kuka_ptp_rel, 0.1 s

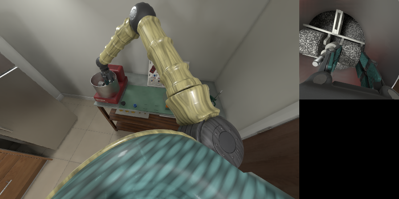R joints 113 18 28 78 134 48 79, 884 -210 174, 1 0 -100, -76 -65 0, 52. Torso joints 798. Base. Head -39 52. Camera 109 -49 839, 47 -39 -79, -64 -77 0

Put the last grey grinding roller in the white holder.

PTP_REL {A1 -0.10, A2 0.05, A3 0.03, A4 -0.08, A5 -0.01, A6 0.02, A7 -0.06}
GRIP(61.8)
